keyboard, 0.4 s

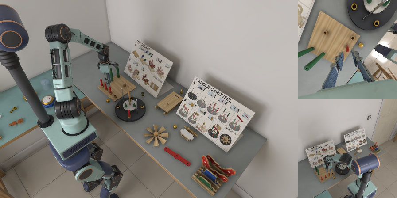R -290 1021 1132, 0 100 -1, 0 -1 -100, 32. Base. Camera 1148, 0 73 69, 100 0 0

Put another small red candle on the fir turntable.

> f2
